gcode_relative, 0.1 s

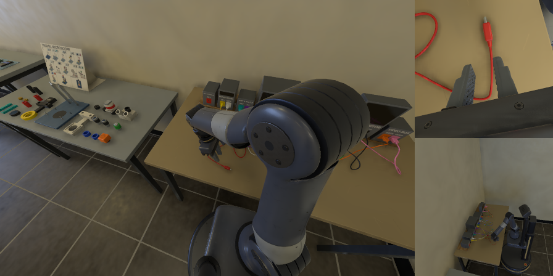R 324 229 58, -2 -37 -93, -100 6 0, 27. Base. Camera 12 178 593, 58 19 -79, 31 -95 0

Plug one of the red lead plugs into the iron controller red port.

G91 G1 X-1.3 Y-9.9 Z-0.8 A-1.6 B-0.3 C1.6 S27.1
